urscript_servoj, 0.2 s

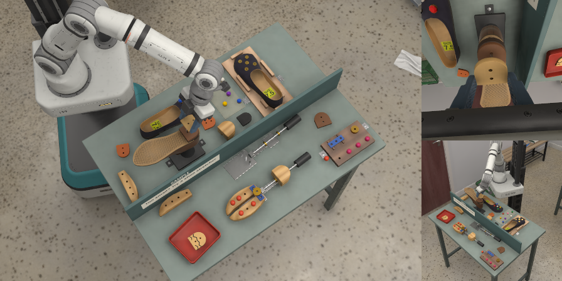R joints -57 27 86 -20 81 128, 408 400 213, 17 -37 -92, 90 43 -1, 48. Torso joints 439. Camera 1130 405 1766, -39 3 -92, 17 98 -4
servoj([-0.9985, 0.4771, 1.4924, -0.3500, 1.4156, 2.2257])
rq_move(143)
set_torso([0.439])

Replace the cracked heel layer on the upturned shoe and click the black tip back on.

servoj([-0.9830, 0.4824, 1.5221, -0.3548, 1.3845, 2.2414])
rq_move(155)
